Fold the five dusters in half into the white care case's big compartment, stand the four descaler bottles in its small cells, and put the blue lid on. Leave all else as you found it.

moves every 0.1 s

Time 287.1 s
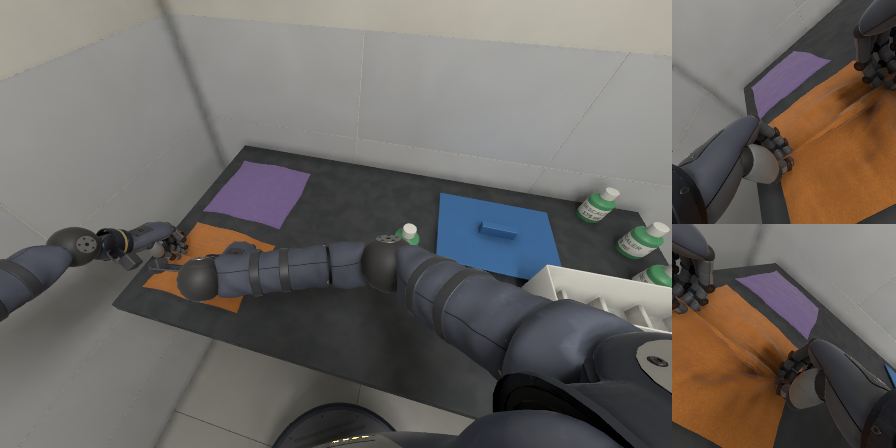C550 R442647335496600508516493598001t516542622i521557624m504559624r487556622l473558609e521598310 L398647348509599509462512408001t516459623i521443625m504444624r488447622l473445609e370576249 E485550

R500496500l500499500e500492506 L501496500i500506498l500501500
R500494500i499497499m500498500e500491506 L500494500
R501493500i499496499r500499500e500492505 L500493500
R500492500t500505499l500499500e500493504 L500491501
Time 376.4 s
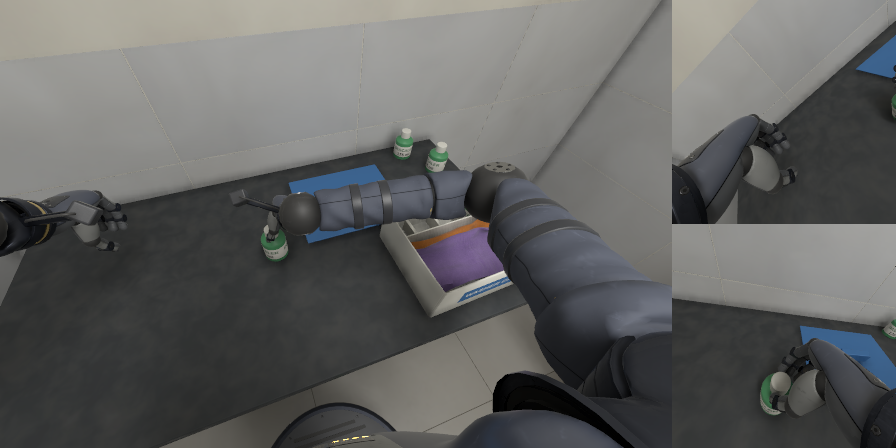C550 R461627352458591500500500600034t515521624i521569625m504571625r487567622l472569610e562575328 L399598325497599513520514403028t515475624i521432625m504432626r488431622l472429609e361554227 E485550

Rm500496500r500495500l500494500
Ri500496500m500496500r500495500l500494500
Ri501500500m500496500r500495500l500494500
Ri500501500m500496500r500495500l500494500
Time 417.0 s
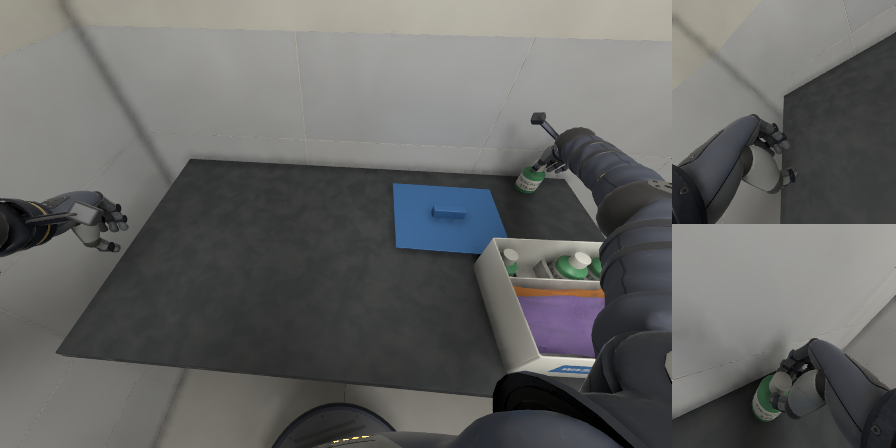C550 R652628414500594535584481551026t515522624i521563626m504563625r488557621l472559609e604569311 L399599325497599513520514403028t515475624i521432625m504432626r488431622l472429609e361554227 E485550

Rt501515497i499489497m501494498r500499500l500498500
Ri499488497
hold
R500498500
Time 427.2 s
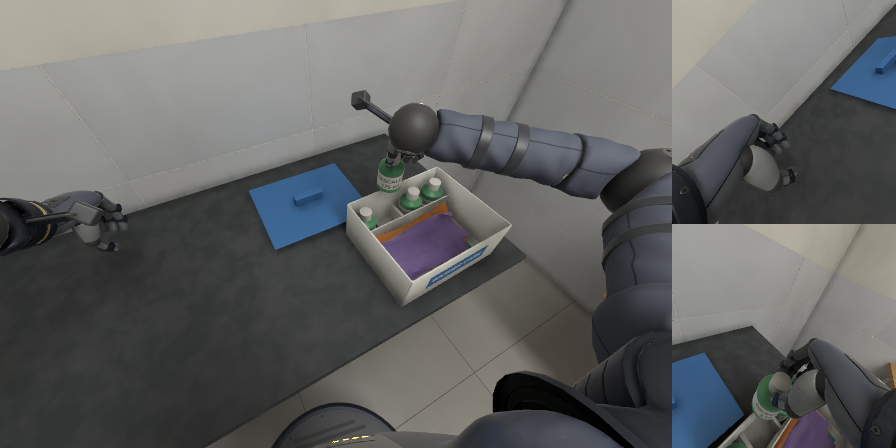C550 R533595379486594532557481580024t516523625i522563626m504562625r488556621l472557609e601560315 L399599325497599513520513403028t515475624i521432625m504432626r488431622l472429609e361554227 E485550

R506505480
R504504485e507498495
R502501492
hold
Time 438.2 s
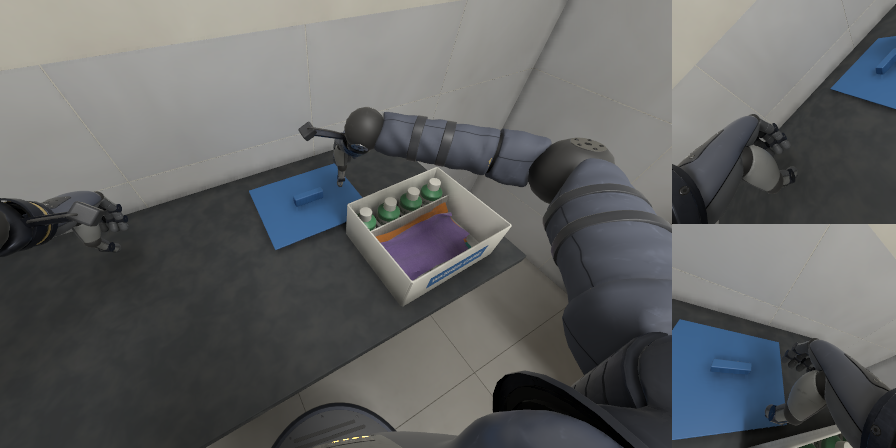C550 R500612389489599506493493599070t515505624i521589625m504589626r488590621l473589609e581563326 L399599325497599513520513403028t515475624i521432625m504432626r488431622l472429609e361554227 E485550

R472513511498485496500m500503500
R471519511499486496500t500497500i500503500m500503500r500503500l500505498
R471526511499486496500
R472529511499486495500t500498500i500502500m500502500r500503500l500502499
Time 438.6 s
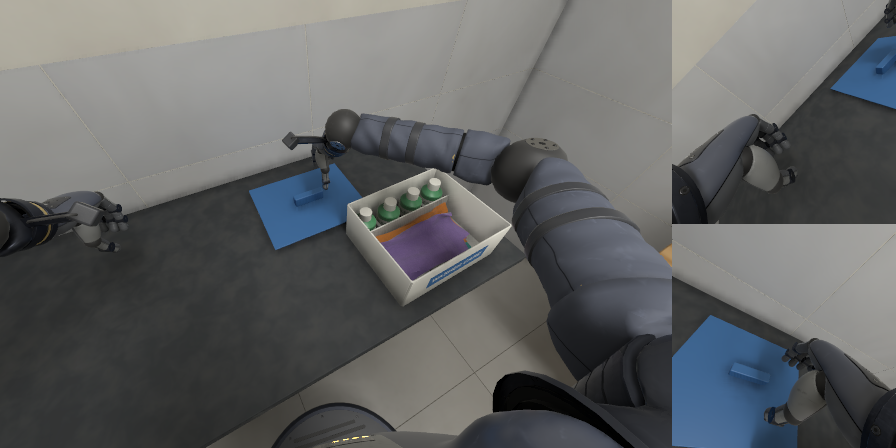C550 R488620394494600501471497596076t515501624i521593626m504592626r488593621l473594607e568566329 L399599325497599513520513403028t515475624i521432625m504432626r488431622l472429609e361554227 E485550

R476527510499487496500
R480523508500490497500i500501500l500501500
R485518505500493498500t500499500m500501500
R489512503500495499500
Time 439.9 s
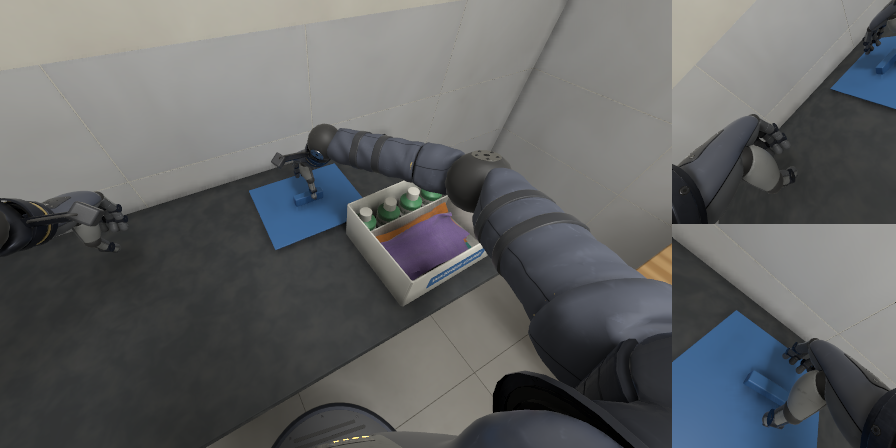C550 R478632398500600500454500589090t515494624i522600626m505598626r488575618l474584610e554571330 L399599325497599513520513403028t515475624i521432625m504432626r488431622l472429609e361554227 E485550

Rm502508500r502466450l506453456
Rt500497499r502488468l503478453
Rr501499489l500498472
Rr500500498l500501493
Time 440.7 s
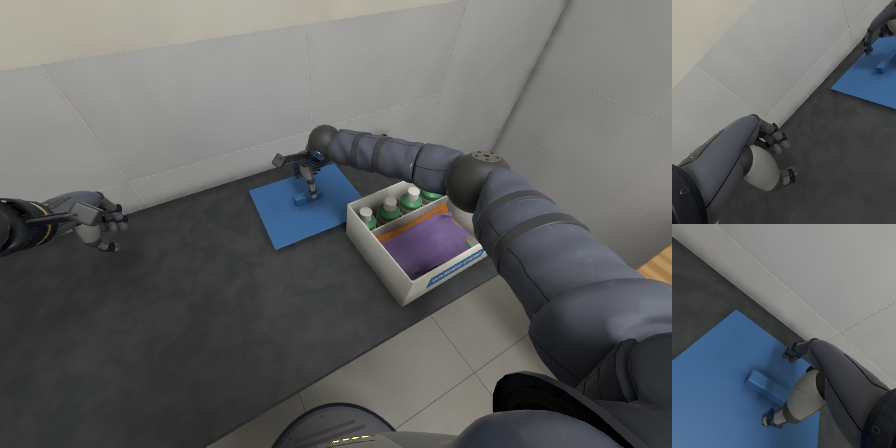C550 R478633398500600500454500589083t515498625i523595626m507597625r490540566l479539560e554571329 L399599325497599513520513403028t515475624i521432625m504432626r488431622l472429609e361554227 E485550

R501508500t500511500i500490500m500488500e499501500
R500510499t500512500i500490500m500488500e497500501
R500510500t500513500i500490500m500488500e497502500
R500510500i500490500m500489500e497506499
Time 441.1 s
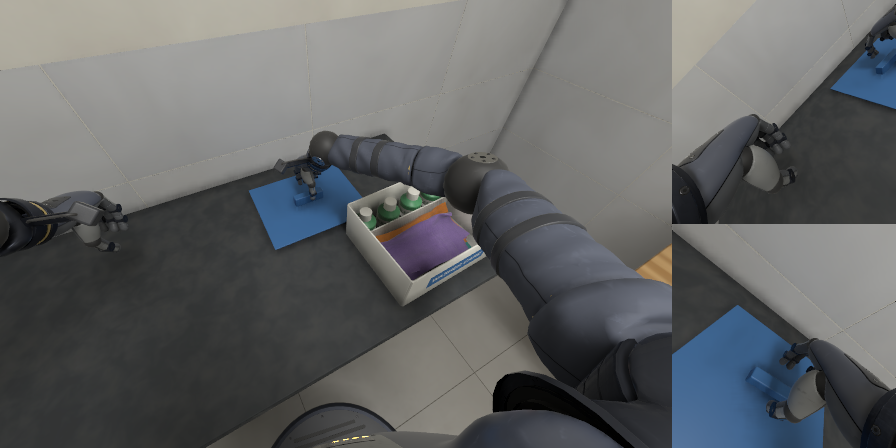C550 R478637398500600500454500589055t515513625i523582626m507582625r490540566l479539560e554572329 L399599325497599513520513403028t515475624i521432625m504432626r488431622l472429609e361554227 E485550

R500510500t500502500i500499500m500498500
R500510500t500511498i500495499m500494498r500501498l500500498
R500510500t500502500i500495500m500496500r500501500l501500500
R500509500t500502500i500495500
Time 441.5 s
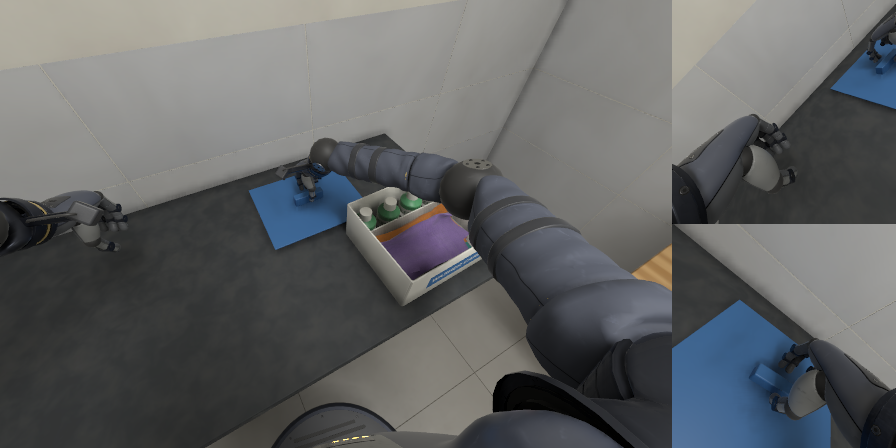C550 R479641398500600500454500589038t515522624i523576625m507575624r490541565l479539559e552574329 L399599325497599513520513403028t515475624i521432625m504432626r488431622l472429609e361554227 E485550

R500507500t500502500i500498500m500499500l500500501
R500505500t501513498i500494499m500495499r500500498l500501498
R500504500t500501500i500498500m500499500r500499500l499500500
R500504499t500506499i500495499m500495499r500500499l500500499
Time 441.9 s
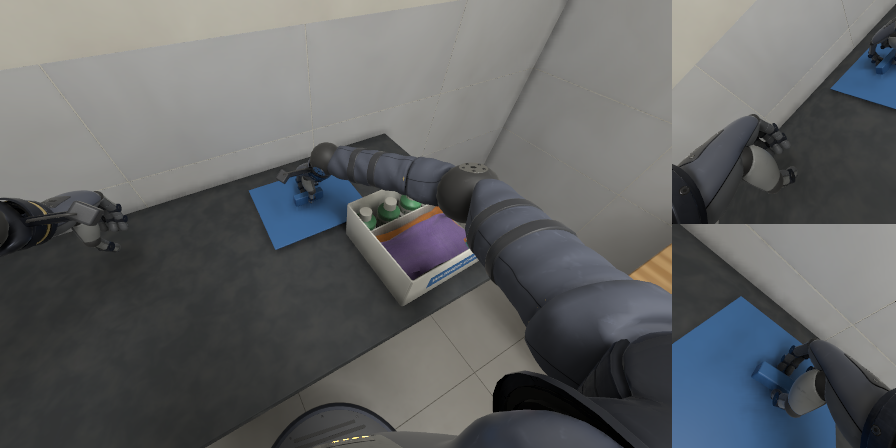C550 R478644398500600500454500589028t516527623i523570625m507571624r490541565l479539558e552576328 L399599325497599513520513403028t515475624i521432625m504432626r488431622l472429609e361554227 E485550

Rt499495501i500501500m500501501r500500501l500500501
R500502500499500500500
hold
R501500500t500504500i500497500m500495500
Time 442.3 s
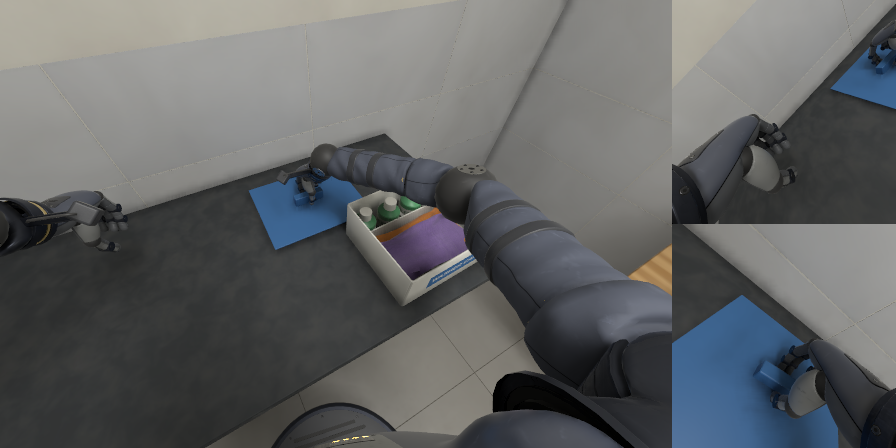C550 R478645398500600499454500589033t515523624i523571625m507571625r490541566l478539559e551576328 L399599325497599513520513403028t515475624i521432625m504432626r488431622l472429609e361554227 E485550

hold
Rt500505500m500495500
Rt500504500i500497500m500495500
Rt500499500i500497500m500495500
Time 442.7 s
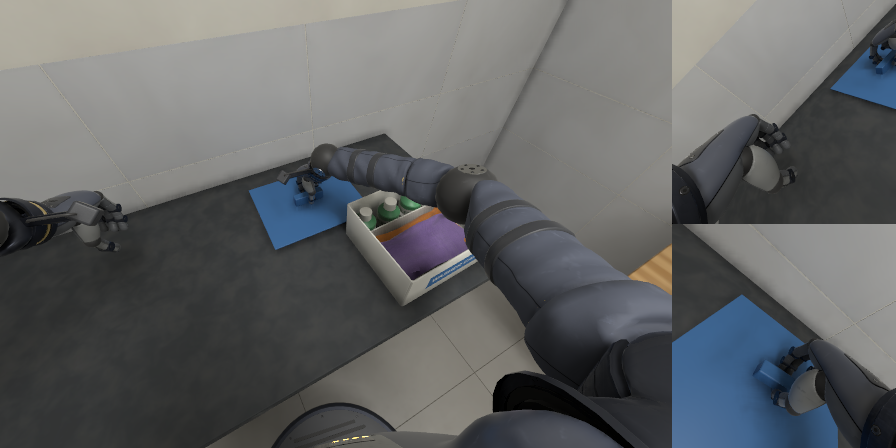C550 R479644398500600499454500589024t515528624i523567625m507565625r490541566l478539559e551576328 L399599325497599513520513403028t515475624i521432625m504432626r488431622l472429609e361554227 E485550

Ri500497501m500495500
Ri500497501m500495500
Ri500496500m500500499
Ri500494499m500501499
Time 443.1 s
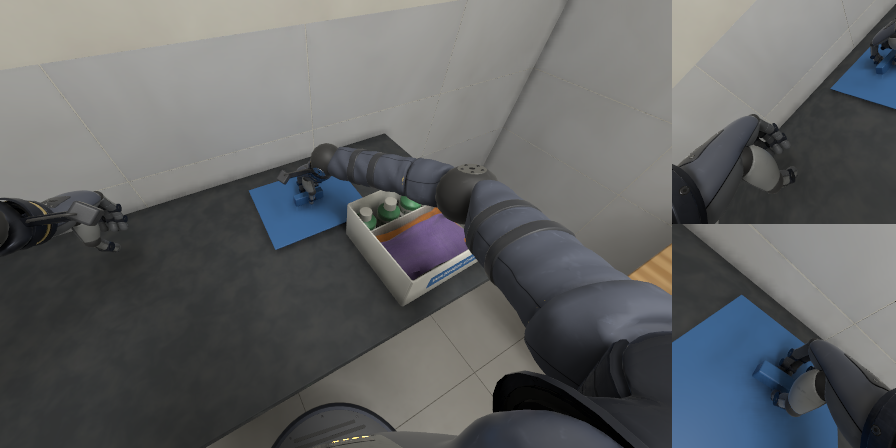C550 R479644398500600499454500589021t515526624i523563626m507562626r490541566l478539559e551576328 L399599325497599513520513403028t515475624i521432625m504432626r488431622l472429609e361554227 E485550

Ri500494499
Rt500501500i500499500m500499500
Rt501512497i499495498m499494498r500500499l501500499
Rt502522493i498490496m499489496r500500497l501500497
Rt503528490i498486495m499487494
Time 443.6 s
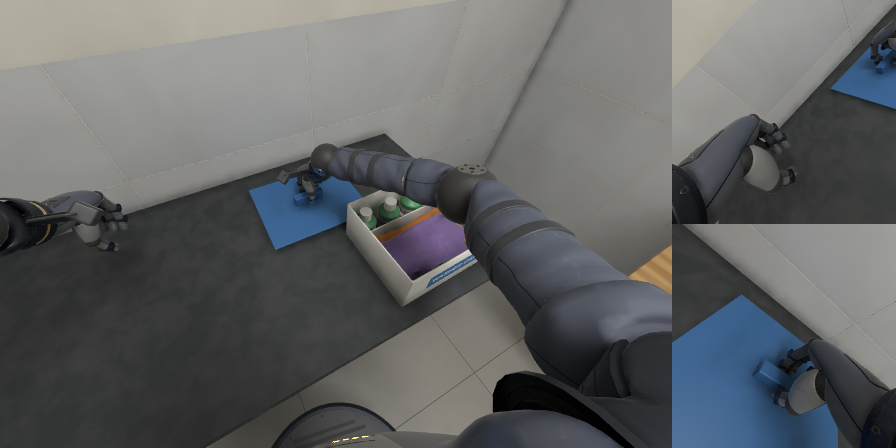C550 R479644398500600499454500589017t515529624i523561625m506561625r490541565l479539558e551576328 L399599325497599513520513403028t515475624i521432625m504432626r488431622l472429609e361554227 E485550

Rt503526491r500500497
Ri498486495m499487494r500500497l500500498
Rl500500498
Rr500500497l500501498
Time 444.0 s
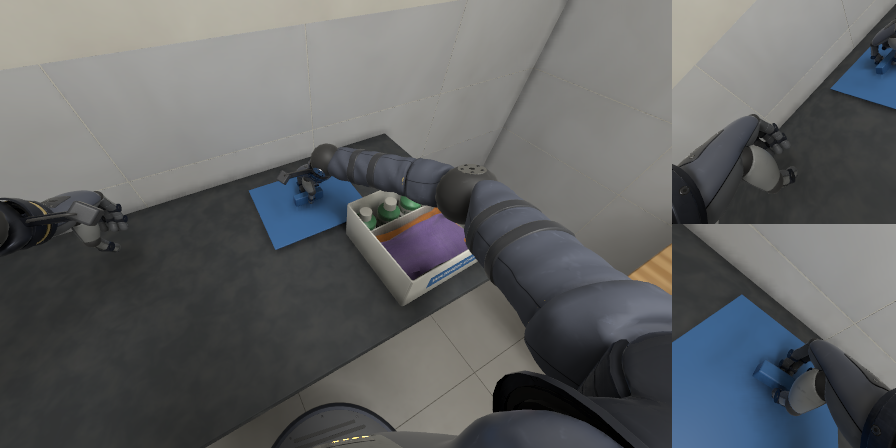C550 R479644398500600499454500589016t515529624i523561625m506561625r490540561l479540555e551576328 L399599325497599513520513403028t515475624i521432625m504432626r488431622l472429609e361554227 E485550

Rr500500497l501501498
R500498500
R500494500r500501497l500501498
R500489500
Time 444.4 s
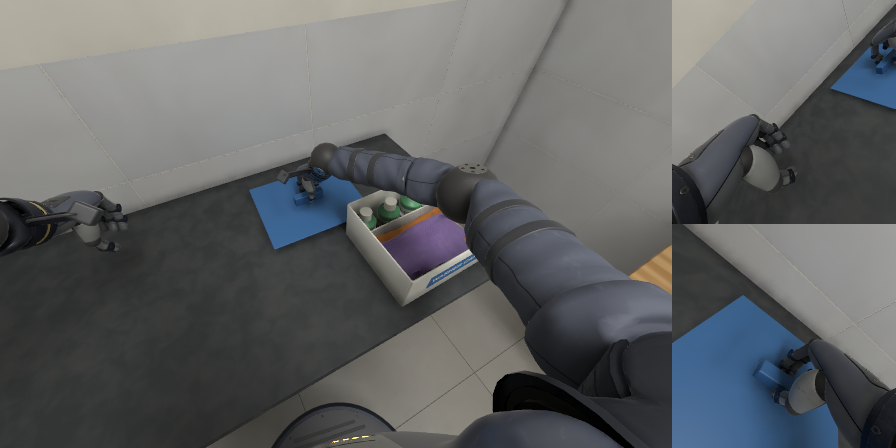C550 R479644398500600499454501589016t515529624i523561625m505560625r491541558l479541552e552576328 L399599325497599513520513403028t515475624i521432625m504432626r488431622l472429609e361554227 E485550

R499483501
R499478501
R499473500t502526490r499501499l500501499
R500470500
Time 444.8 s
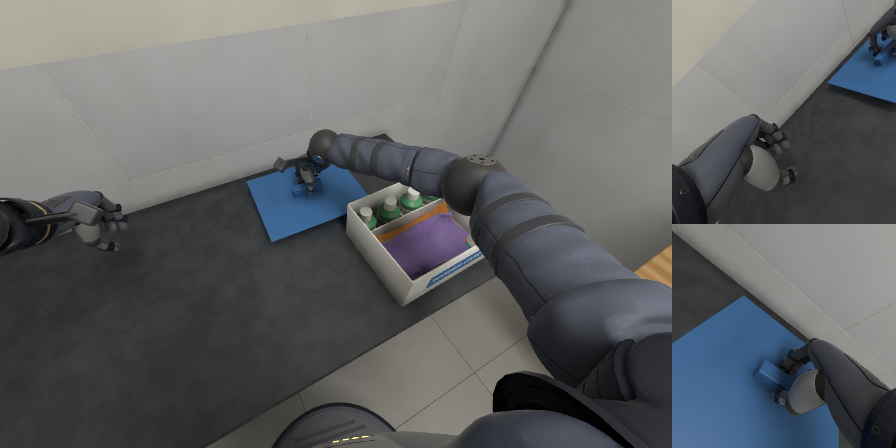C550 R478634398500600499454500589016t515529624i523561625m505560625r490542556l478542551e553572329 L399599325497599513520513403028t515475624i521432625m504432626r488431622l472429609e361554227 E485550

R500467500e505482504
R500464500e505480504
R500463498e506482503
R503464497e509483502
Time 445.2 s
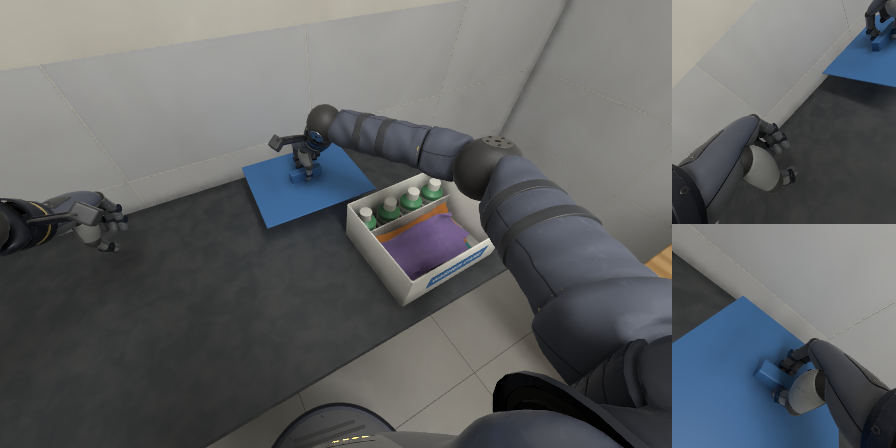C550 R478620398500600500454500589016t515529624i523561625m505561625r490542556l478542551e556565330 L399599325497599513520513403028t515475624i521432625m504432626r488431622l472429609e361554227 E485550

R506464496e511483502
R510467493e515484501
R516471489e522487499
R522478486e528490497
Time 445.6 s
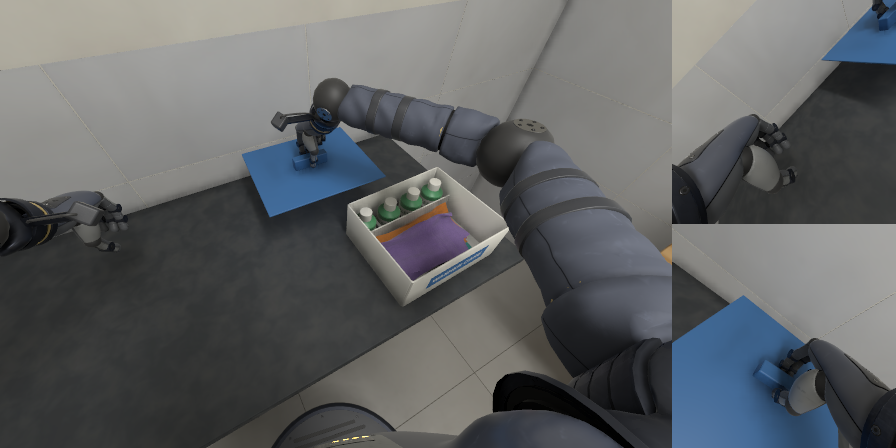C550 R484608394500600500454500589016t515529624i523561625m505561625r490542556l478542551e563559331 L399599325497599513520513403028t515475624i521432625m504432626r488431622l472429609e361554227 E485550

R527484484e532493495
R529491483500499500500e534495493
R530496484
R531499484
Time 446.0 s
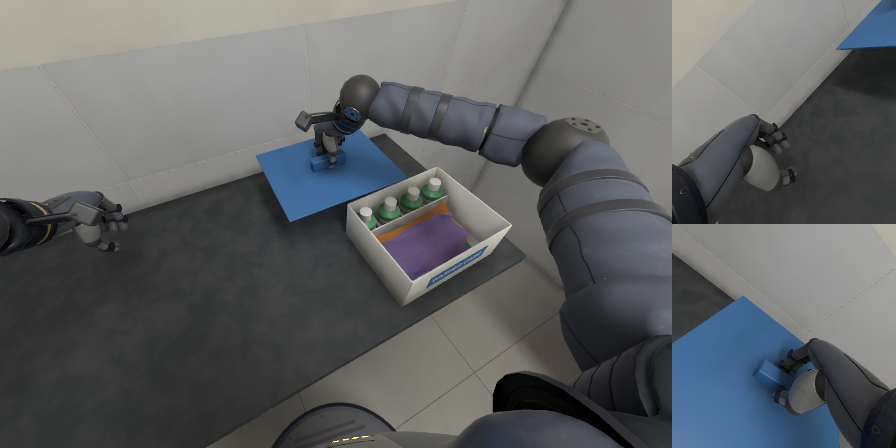C550 R496605388500600500453500589016t515529624i523561625m505561625r490542556l478542551e577557328 L399599325497599513520513403028t515475624i521432625m504432626r488431622l472429609e361554227 E485550

R531499484t501526491r500501500
R531499484499499500500
R532499484
R532499484500499500500
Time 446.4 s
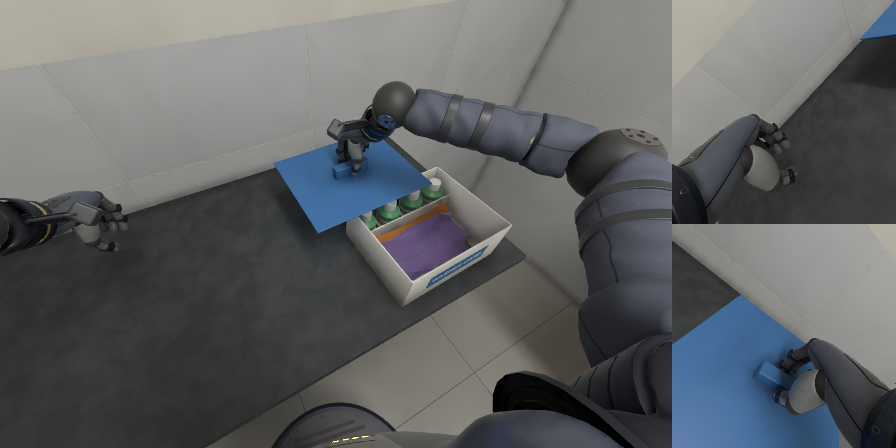C550 R509605381500600500453500588016t514529624i523560625m505561625r490543556l478542551e591557322 L399599325497599513520513403028t515475624i521432625m504432626r488431622l472429609e361554227 E485550

R531500484500499500500
R531499485
R531499485e528495480
R532500484500499499500
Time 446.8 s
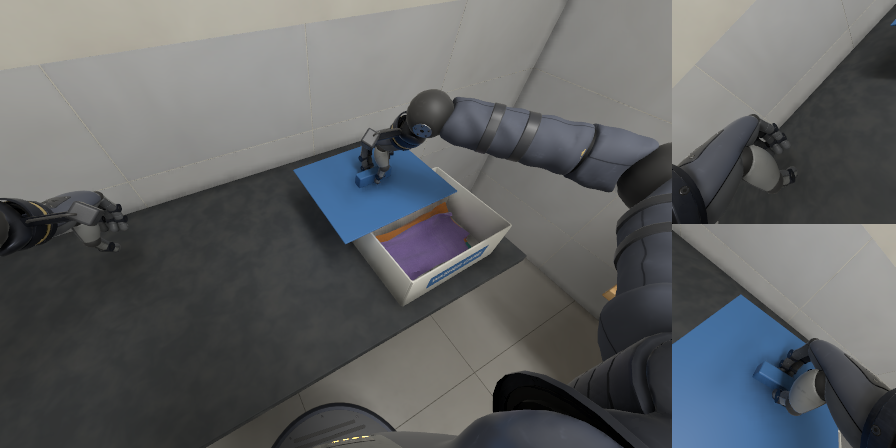C550 R523605374500600500452500588016t514529624i523560625m505561625r490543556l478542551e603557314 L399599325497599513520513403028t515475624i521432625m504432626r488431622l472429609e361554227 E485550

R532500484
R531500485499499500500
R531500485
R531502484
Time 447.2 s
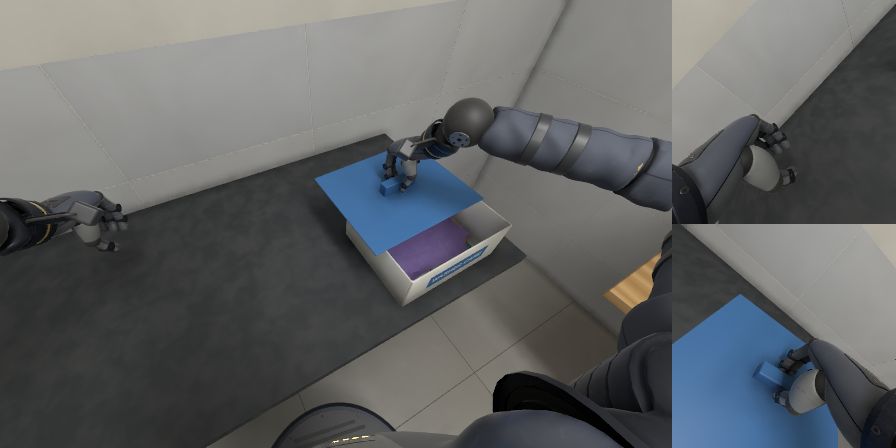C550 R536606368500600500451500587016t514529624i523560625m505561625r490543556l478542551e614556303 L399599325497599513520513403028t515475624i521432625m504432626r488431622l472429609e361554227 E485550

R530504484
R529505485
R526506487500499500500
R521506489
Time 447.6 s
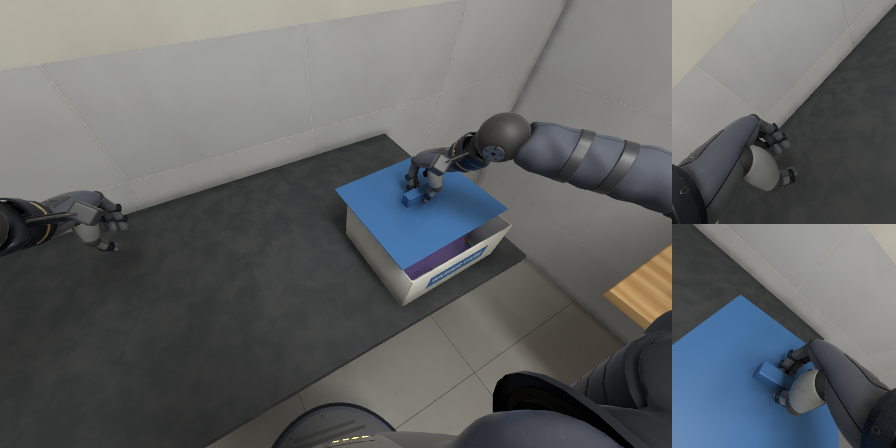C550 R548608362500600500450500587016t514529624i523560625m505561625r490543556l478542551e622555292 L399599325497599513520513403028t515475624i521432625m504432626r488431622l472429609e361554227 E485550

R517506491
R513504493
R510503495
R506501496
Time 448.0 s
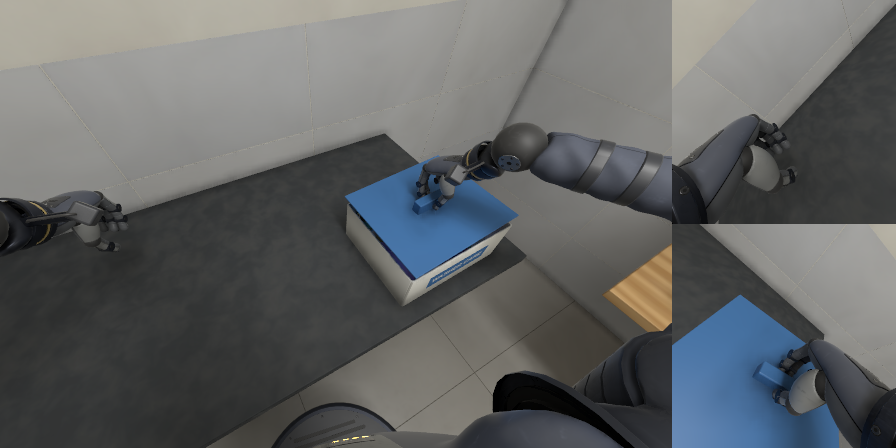C550 R553611359500600500450500587016t514529624i523560625m505561625r490543556l478542551e626554286 L399599325497599513520513403028t515475624i521432625m504432626r488431622l472429609e361554227 E485550

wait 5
R500498500
hold
hold
hold
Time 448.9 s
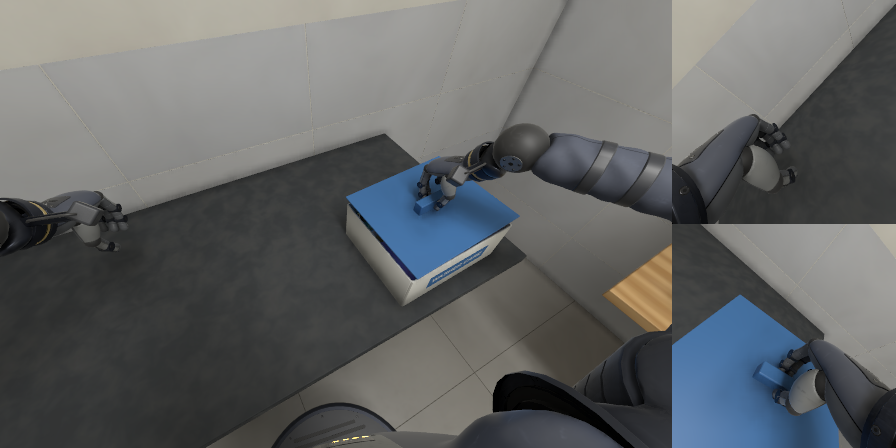C550 R553611359500600499450500587016t514529624i523560625m505561625r490543556l478542551e626554286 L399599325497599513520513403028t515475624i521432625m504432626r488431622l472429609e361554227 E485550

R499500500499502500500
R499502500498503500500
R499504500
R500505500t503527489
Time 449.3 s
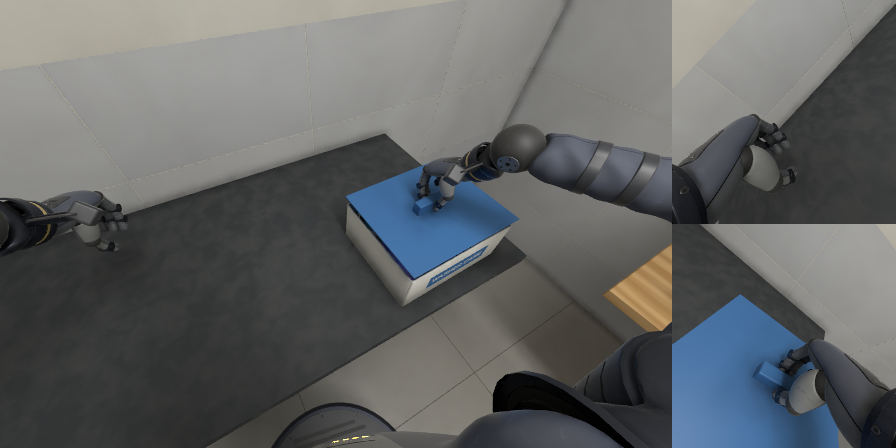C550 R553612359500600498452502588016t514529624i523560625m505561625r490543556l478542551e626555287 L399599325497599513520513403028t515475624i521432625m504432626r488431622l472429609e361554227 E485550

R500504500
R500503499
R499502499
R499501499
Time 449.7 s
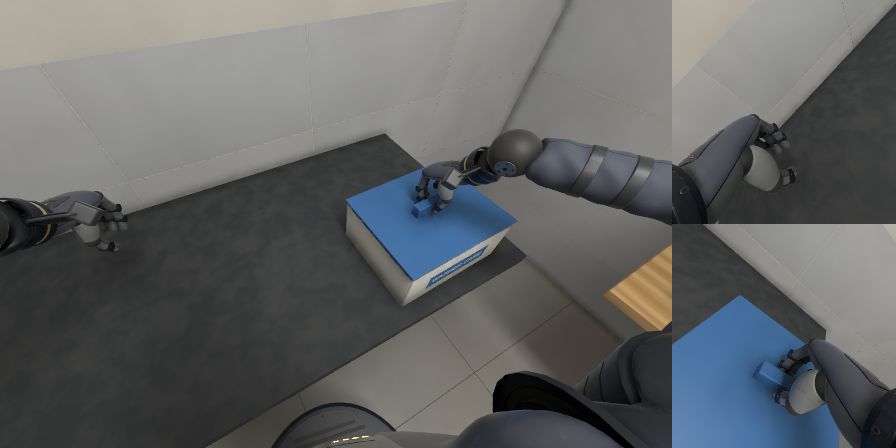C550 R553614359500600498452502588016t514529624i523560625m505561625r490543556l478542551e625555287 L399599325497599513520513403028t515475624i521432625m504432626r488431622l472429609e361554227 E485550

R500500500
R500499500
hold
hold
R500499499
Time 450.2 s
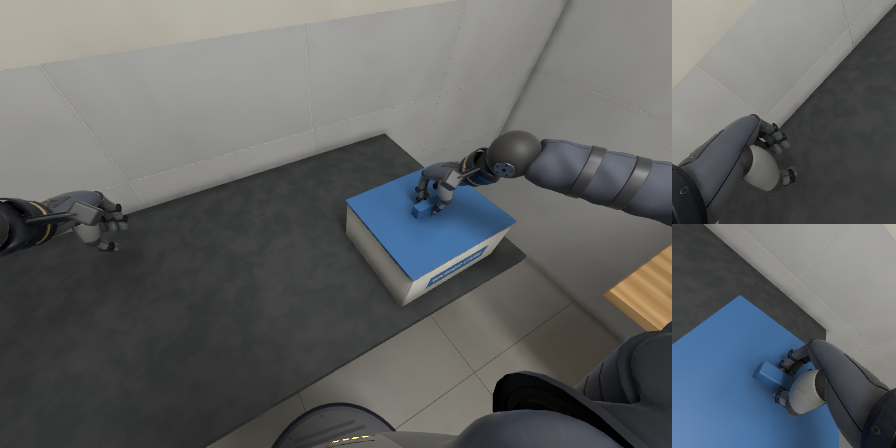C550 R553614359500600498452502588016t514529624i523560625m505561625r490543556l478542551e625555287 L399599325497599513520513403028t515475624i521432625m504432626r488431622l472429609e361554227 E485550

R500500499
R500501499
R500501500
R500501500
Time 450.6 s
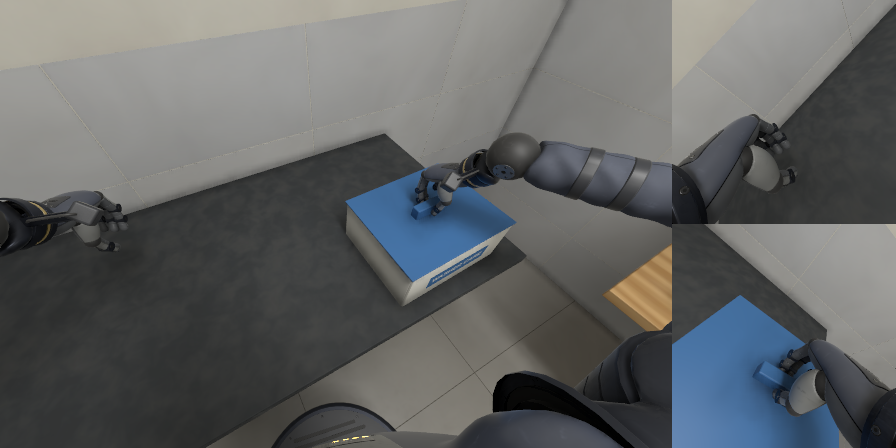C550 R553615359500600498452502588016t514529624i523560625m505561625r490543556l478542551e625555287 L399599325497599513520513403028t515475624i521432625m504432626r488431622l472429609e361554227 E485550

R500501500
R500501499
R500501499
R500501499
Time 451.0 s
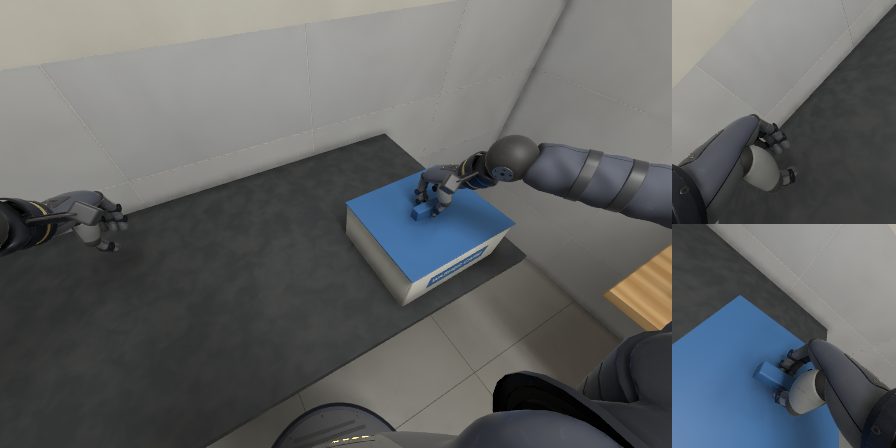C550 R553616359500600498452502588016t514529624i523560625m505561625r490543556l478542551e625555287 L399599325497599513520513403028t515475624i521432625m504432626r488431622l472429609e361554227 E485550

R500501500
R500501500
R500501499
R500501499
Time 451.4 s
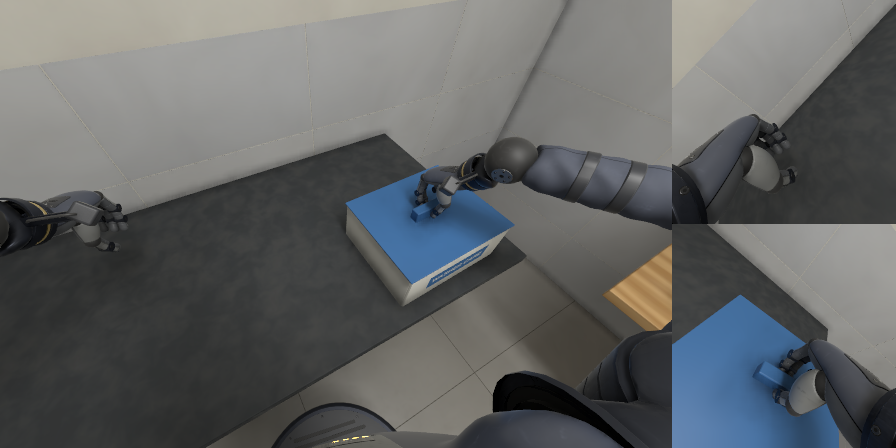C550 R553617359500600498452502588016t514529624i523560625m505561625r490543556l478542551e625556287 L399599325497599513520513403028t515475624i521432625m504432626r488431622l472429609e361554227 E485550

hold
R500501500
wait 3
R500502500
R500503499
R500504499
hold
R501505500
hold
hold
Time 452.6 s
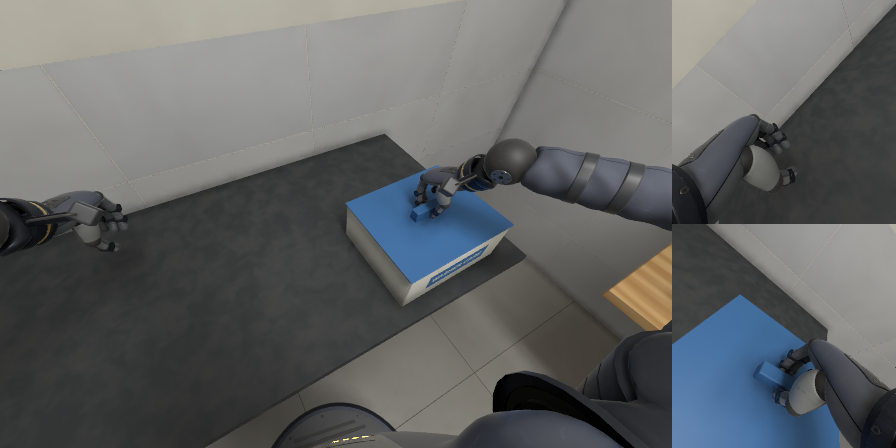C550 R553617360500600498452501588016t514529624i523560625m505560624r490543556l478542551e625556287 L399599325497599513520513403028t515475624i521432625m504432626r488431622l472429609e361554227 E485550

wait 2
Rt502514496i499493498m500494498
Rt500499500i500499500m500499500
Rt500499500i500502500m500501500
R501504499i500501500
Rt500500499i500503500m500502500
Rt500498500i500504500m500503500
